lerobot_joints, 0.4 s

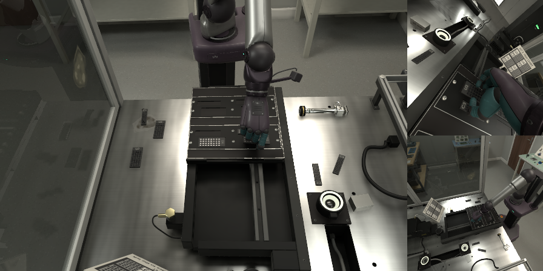R joints -29 28 -28 106 -2 13 17, 584 30 945, -1 -7 -100, 99 -15 0, 17, tips 17 24 107, 18 68 108, 6 44 64, -10 42 57, -22 41 52. Torso joints 654. Base. Camera 1159 -148 1706, -63 3 -78, 12 99 -6
{"j1.pos": -29.1, "j2.pos": 28.1, "j3.pos": -28.1, "j4.pos": 106.1, "j5.pos": -1.8, "j6.pos": 13.3, "j7.pos": 16.8, "grip.pos": 18, "thumb_x.pos": 17.3, "thumb_y.pos": 24.2, "thumb_z.pos": 106.9, "index_x.pos": 17.5, "index_y.pos": 67.7, "index_z.pos": 107.5, "middle_x.pos": 6.5, "middle_y.pos": 44.4, "middle_z.pos": 64.4, "ring_x.pos": -9.8, "ring_y.pos": 42.2, "ring_z.pos": 57.3, "little_x.pos": -21.5, "little_y.pos": 40.8, "little_z.pos": 52.1, "t1.pos": 654.5, "forward.pos": 0.0, "left.pos": 0.0, "turn_left.pos": 0.0}

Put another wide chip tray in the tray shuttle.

{"j1.pos": -27.2, "j2.pos": 28.0, "j3.pos": -26.4, "j4.pos": 106.0, "j5.pos": -1.1, "j6.pos": 13.0, "j7.pos": 15.9, "grip.pos": 2, "thumb_x.pos": 16.6, "thumb_y.pos": 26.6, "thumb_z.pos": 105.3, "index_x.pos": 18.2, "index_y.pos": 62.9, "index_z.pos": 105.7, "middle_x.pos": 6.5, "middle_y.pos": 44.4, "middle_z.pos": 64.2, "ring_x.pos": -9.9, "ring_y.pos": 42.7, "ring_z.pos": 57.1, "little_x.pos": -21.2, "little_y.pos": 40.8, "little_z.pos": 52.2, "t1.pos": 654.5, "forward.pos": 0.0, "left.pos": 0.1, "turn_left.pos": 0.0}
